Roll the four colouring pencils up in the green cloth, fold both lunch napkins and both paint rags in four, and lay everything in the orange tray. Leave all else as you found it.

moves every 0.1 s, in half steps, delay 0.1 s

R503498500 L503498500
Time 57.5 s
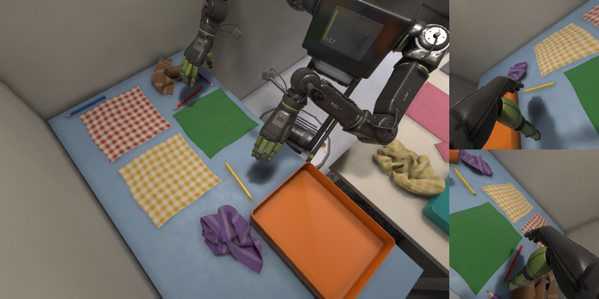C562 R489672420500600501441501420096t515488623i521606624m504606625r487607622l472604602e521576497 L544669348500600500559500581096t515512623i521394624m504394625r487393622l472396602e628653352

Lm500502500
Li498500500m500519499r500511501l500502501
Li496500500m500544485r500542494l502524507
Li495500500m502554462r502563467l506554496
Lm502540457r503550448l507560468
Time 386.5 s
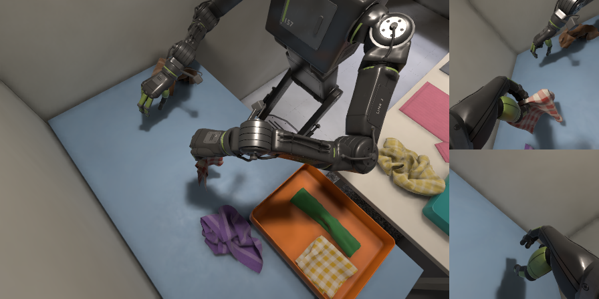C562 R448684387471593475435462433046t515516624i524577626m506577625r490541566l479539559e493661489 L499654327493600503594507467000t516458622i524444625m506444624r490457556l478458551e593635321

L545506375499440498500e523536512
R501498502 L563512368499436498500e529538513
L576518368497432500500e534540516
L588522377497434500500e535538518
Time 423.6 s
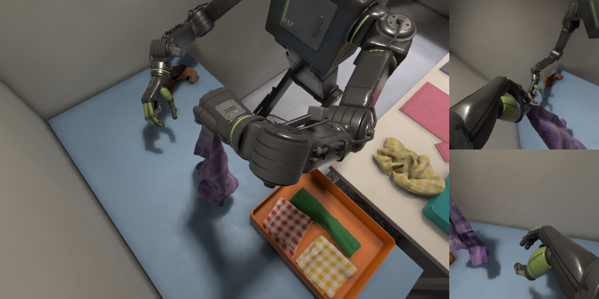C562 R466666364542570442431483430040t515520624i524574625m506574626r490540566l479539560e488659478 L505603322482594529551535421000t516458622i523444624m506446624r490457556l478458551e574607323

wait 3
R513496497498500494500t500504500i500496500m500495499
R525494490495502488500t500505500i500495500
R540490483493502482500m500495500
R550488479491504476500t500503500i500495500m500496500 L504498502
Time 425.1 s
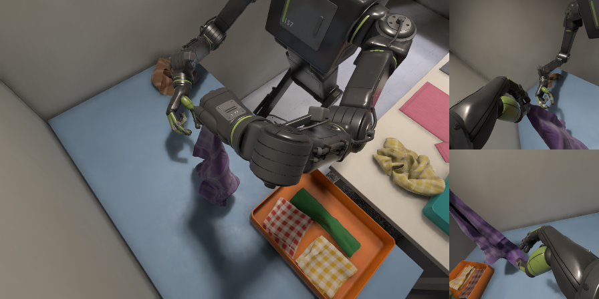C562 R487662353559541431424500435019t516530623i523565625m506564625r490540565l478539559e501669471 L505604322482594529551535421000t516458622i523444624m506446624r490457556l478458551e574607323

R523502481497500497500
R520504481497500497500i500501500
R516504485496500498500
R512502490t500499500
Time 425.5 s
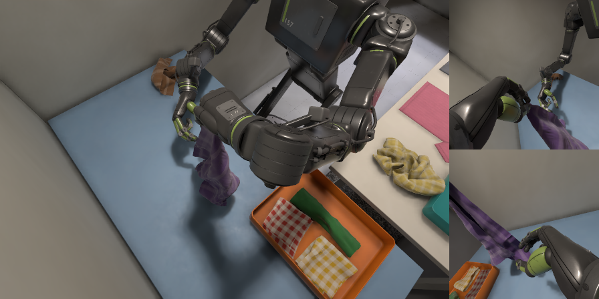C562 R492662349560539430424500435023t515528624i524566626m506566625r490540566l479539559e504670467 L505604322482594529551535421000t516458622i523444624m506446624r490457556l478458551e574607323

hold
R503498500
hold
hold
hold
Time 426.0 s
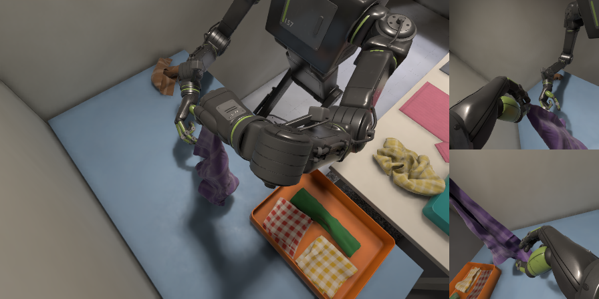C562 R494663347560537429424500435024t515527624i524566625m506566625r490540566l479539559e505671466 L505604322482594529551535421000t516458622i523444624m506446624r490457556l478458551e574607323

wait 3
R504496499
R508496494
R514496489
R517498483
R519496482
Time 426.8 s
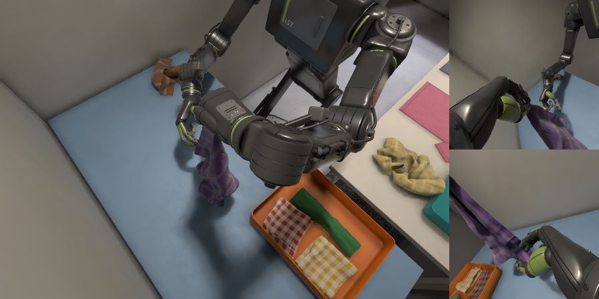C562 R495663345560537429424500435024t515527624i524566625m506566625r490540566l479539559e506671464 L505604322482594529551535421000t516458622i523444624m506446624r490457556l478458551e574607323

R517496483
R516496485e500496484
R519494485e494494487
R515496487e491494489
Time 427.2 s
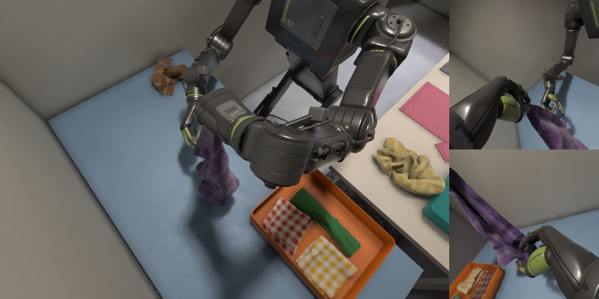C562 R499662341560537429424500435024t515527624i524566625m506566625r490540566l479539559e507671460 L505603322482594529551535421000t516458622i523444624m506446624r490457556l478458551e574607323

R509498492e491494492
R503498497e493496495
Re496496498
hold
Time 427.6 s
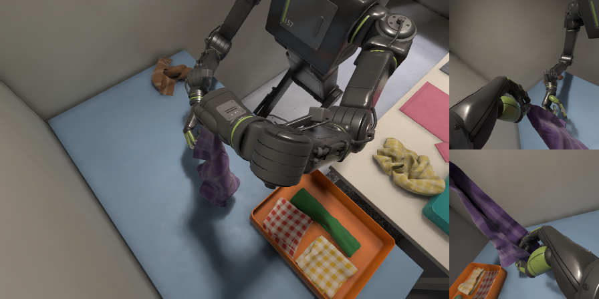C562 R501662339560538429424500435024t515527624i524566625m506566625r490540566l479539559e506670459 L505604322482594529551535421000t516458622i523444624m506446624r490457556l478458551e574607323

R503496503
hold
hold
R501498502
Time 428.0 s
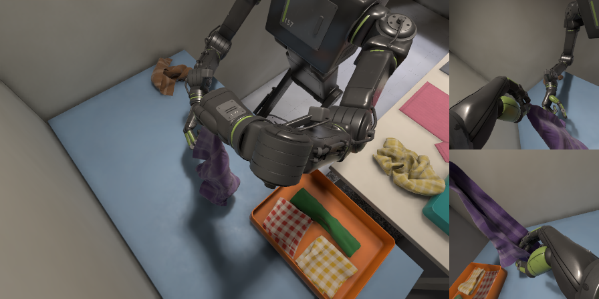C562 R501662339560538429424500435024t515527624i524566625m506566625r490540566l479539559e506670459 L505604322482594529551535421000t516458622i523444624m506446624r490457556l478458551e574607323

hold
hold
hold
hold
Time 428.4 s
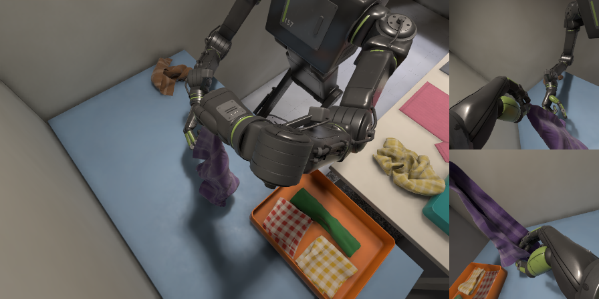C562 R501662339560538429424500435024t515527624i524566625m506566625r490540566l479539559e506670459 L505604322482594529551535421000t516458622i523444624m506446624r490457556l478458551e574607323

hold
hold
R503496497
R506496492t500504500i500495500m500495500e491494492
R505496493
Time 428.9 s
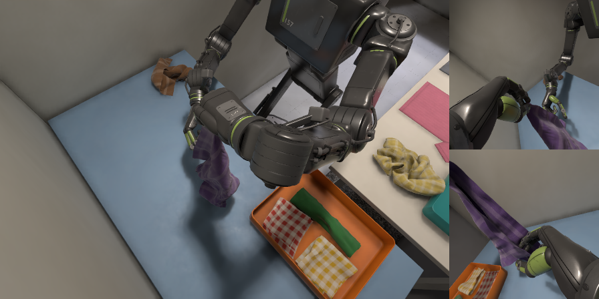C562 R501662338560537429424500435024t515527624i524566625m506566625r490540566l479539559e506670459 L505604322482594529551535421000t516458622i523444624m506446624r490457556l478458551e574607323

R497498497t500504500i500495500m500494500
R496498498t500503500i500495500m500494500
R497496500t500503500i500495500m500494500
R498496501t500503500i500495500m500494500
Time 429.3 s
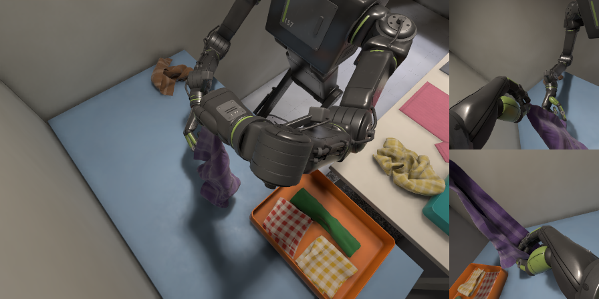C562 R501662337560538429424500435013t515532624i524560625m506559626r490540566l479539559e505669458 L505604322482594529551535421000t516458622i523444624m506446624r490457556l478458551e574607323

Rt500504500i500495500m500494500
Rt500504500i500495500m500494499
Rt500504501i500494500m500494500
Rt500504500i500494499m500495499
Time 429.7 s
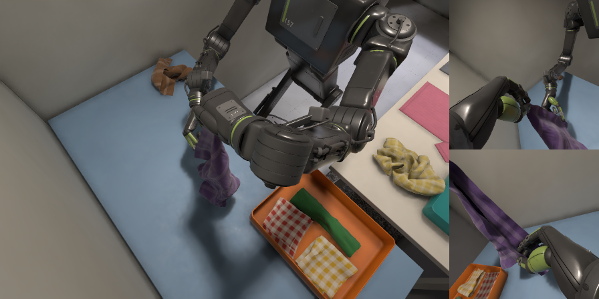C562 R501662336560538429424500435002t515536624i524554626m506552626r490540566l479539559e504669458 L505603322482594529551535421000t516458622i523444624m506446624r490457556l478458551e574607323

Rt500505500i500494499m500496500
Rt500508499
Rt500505499i499499500
Rt501514496i498495498m499493496r500500499l500500499
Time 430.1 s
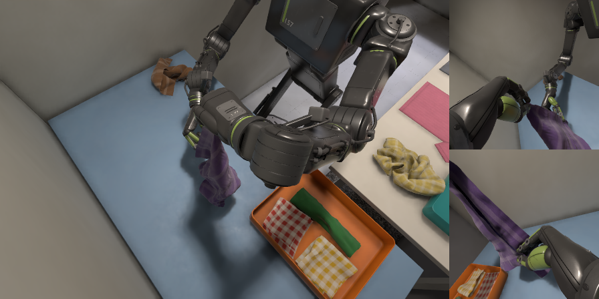C562 R501662336560538429424500435000t515537626i525549625m507550627r490540566l479539559e504669458 L505604322482594529551535421000t516458622i523444624m506446624r490457556l478458551e574607323

Rt502521493i497491497m498489494r500500497l500500497
Rt503525490i496489495m498487492
Rr500500497l501500497
R501498504r500500497
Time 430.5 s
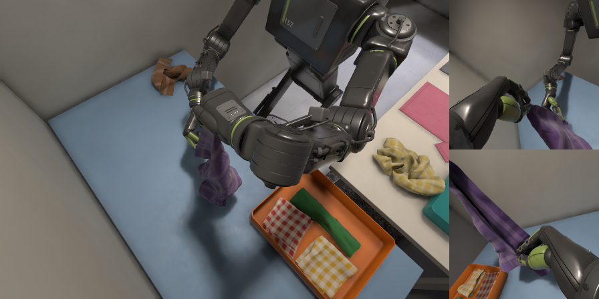C562 R501662336560538429424500435000t515538626i524548625m505548626r490540563l479539557e504669458 L505604322482594529551535421000t516458622i523444624m506446624r490457556l478458551e574607323

Rl501501498
Rr500500497l500500498
Rl500500498
Rr500501497l500500498
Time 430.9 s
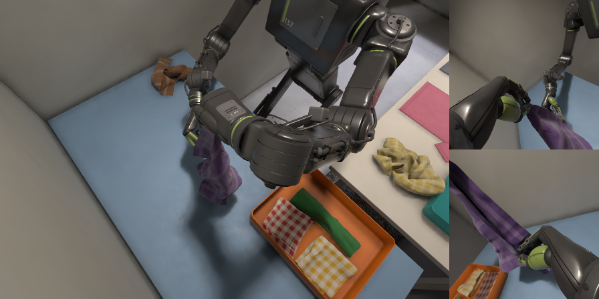C562 R501662337560538429424500435000t515539625i524549625m506548626r490540560l479540554e504669458 L505604322482594529551535421000t516458622i523444624m506446624r490457556l478458551e574607323

Rl500501498
hold
Rr499501498l500501499
Rl500501499
Rr499501499
Rr500502499
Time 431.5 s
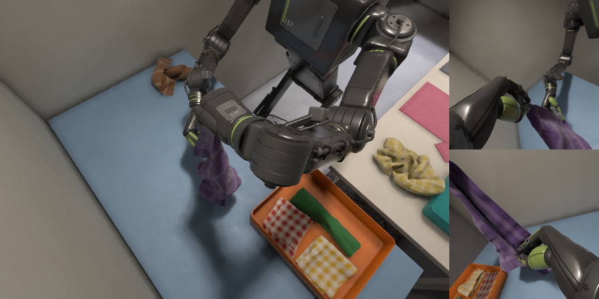C562 R501662337560538429424500435000t515539625i524549625m506548626r490542556l478541551e504669458 L505604322482594529551535421000t516458622i523444624m506446624r490457556l478458551e574607323

R497496505501500502500l500501500 L500498503500498500500
R489492512504500505500 L500500503502494499500
R480488519506500508500 L498504501502486496500
R470486527507498512500 L498506501503480495500
R464484532510498515500 L498504501505476493500
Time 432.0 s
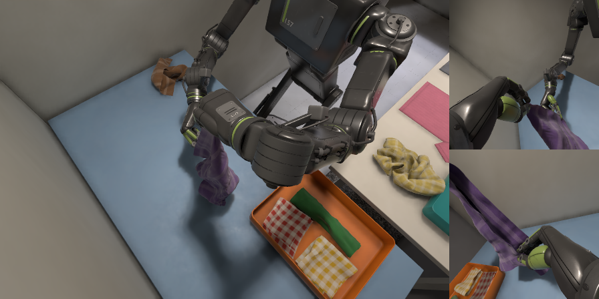C562 R498661339559541430424499435000t515539625i524549625m506548626r490543556l478542551e502668459 L504604322481594529555534424000t516458622i523444624m506446624r490457556l478458551e575608322

R463482533511500517500 L497506500505476493500
R464482532511500517500m499489494 L497506500505476493500e521514491
R466482531511498517500 L497506500504476492500
R467480529511498517500 L499506498504476492500
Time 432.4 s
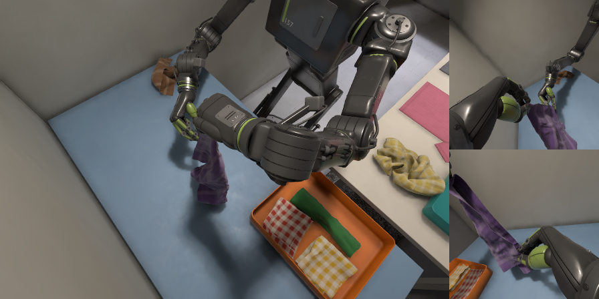C562 R490658346553554435425495434000t515539625i524549625m506548626r490543556l478542551e495663463 L503606321481594529570534437000t516458622i523444624m506446624r490457556l478458551e579613320

R468478527511500517500 L497506500506474495500
R468476527511500517500 L499506498505474496500
R469472525511500517500 L499506498505476496500
R471472524513500515500 L497506500507476496500
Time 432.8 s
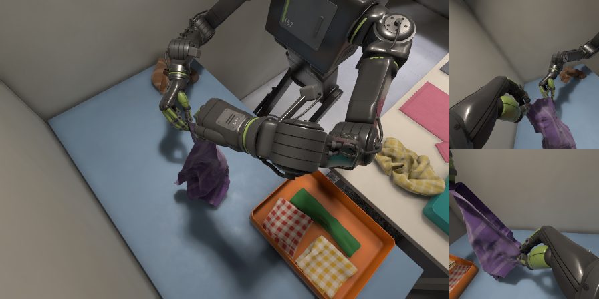C562 R482654352546565440426491433000t516539625i524549625m508548626r490543556l478542551e488658466 L503608321480594529582532453000t516458622i523444624m506446624r490457556l478458551e583617319

R472472523513500515500 L497506500507476496500
R474470522511500517500 L499504498506476495500
R475470520510502518500 L499506498506476495500
R477470519510502515500 L499506498507476496500
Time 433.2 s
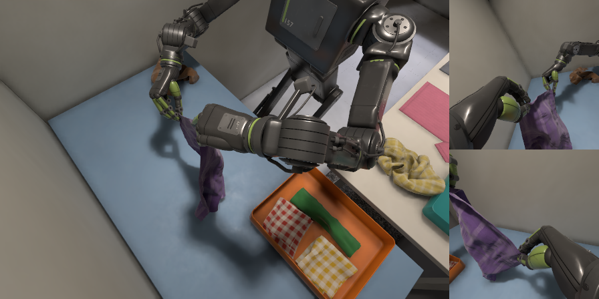C562 R475649357538576447427489432000t516539625i524549625m508548626r490543556l478542551e482651467 L502610320478593530590531471000t516458622i523444624m506446624r490457556l478458551e586620318

R478468518510500515500 L499506498507476496500
R478464518511502517500 L499506498506474498500
R480464516511502517500 L499506498507474499500
R480464514511502517500 L499506498509476498500
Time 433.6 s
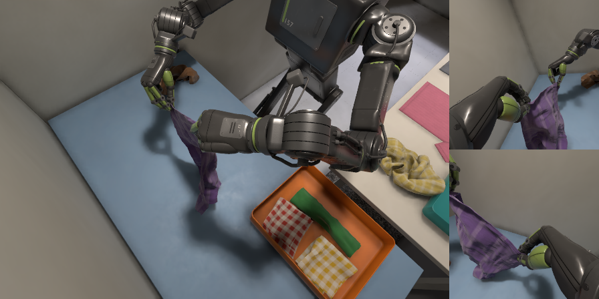C562 R469642360527584453428485432000t516539625i524549625m508548626r490543556l478542551e477645466 L501612319474592531595530490000t516458622i523444624m506446624r490457556l478458551e590624318

R482464512511502517500 L499504498509476498500
R483464511511502517500 L500506497507476499500
R485464510510502515500 L500506497507476499500
R486462509508502516500 L500506497507476499500
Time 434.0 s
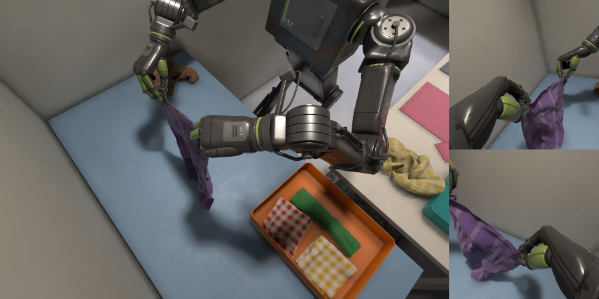C562 R465635363516590460429482432000t516539625i524550625m508548626r490543556l478542551e474638464 L500613319469590531595529510000t516458622i523444624m506446624r490457556l478458551e593627318

R485462507510502518500 L499504498507474499500
R487460506511502517500 L500506497508474501500i499508498
R488460505510502515500 L500506497507476502500
R490462503508502516500 L500506497507476502500
